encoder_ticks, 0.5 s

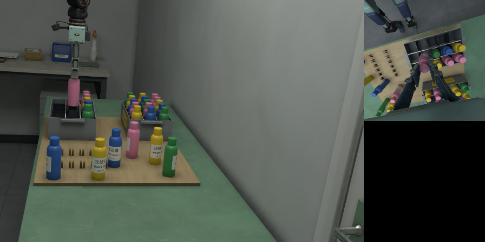R joints 4 19 39 104 -13 62 39, 427 212 265, -1 0 -100, -2 100 0, 27. Torso joints 406. Base. Camera 425 -1547 609, 24 93 -28, 97 -22 11
2095,2267,2492,3231,1894,2753,2489,27,406,0,0,2048

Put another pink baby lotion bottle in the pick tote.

2064,2327,2459,3284,1846,2649,2527,0,406,0,0,2048
